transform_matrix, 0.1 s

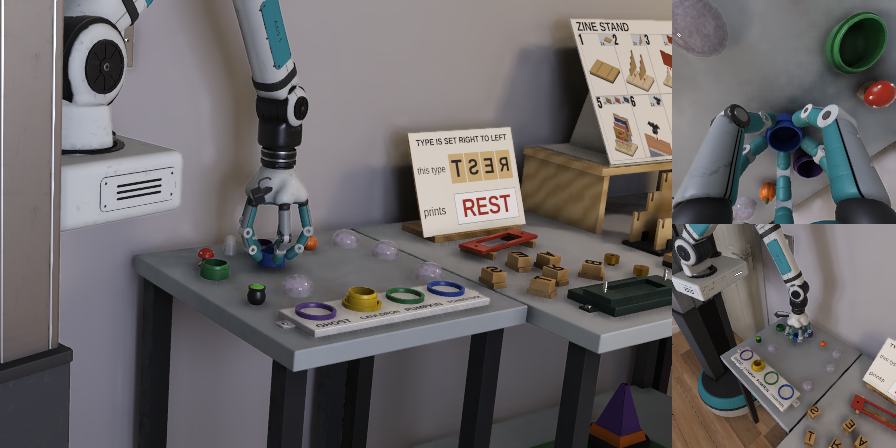R 556 75 877, 0 0 -100, 50 87 0, 42, tips 0 -28 146, 28 -9 146, 17 24 146, -17 24 146, -27 -9 146. Base. Camera -825 -1129 1427, 76 59 -26, 63 -77 8
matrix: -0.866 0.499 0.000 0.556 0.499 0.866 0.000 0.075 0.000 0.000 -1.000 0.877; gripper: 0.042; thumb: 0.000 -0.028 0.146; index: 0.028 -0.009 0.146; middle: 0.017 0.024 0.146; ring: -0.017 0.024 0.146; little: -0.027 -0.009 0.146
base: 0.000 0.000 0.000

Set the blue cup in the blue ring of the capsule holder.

matrix: -0.866 0.499 0.001 0.565 0.499 0.866 0.000 0.052 -0.001 0.000 -1.000 0.893; gripper: 0.027; thumb: 0.000 -0.017 0.141; index: 0.014 -0.004 0.140; middle: 0.008 0.011 0.139; ring: -0.008 0.010 0.139; little: -0.014 -0.005 0.139
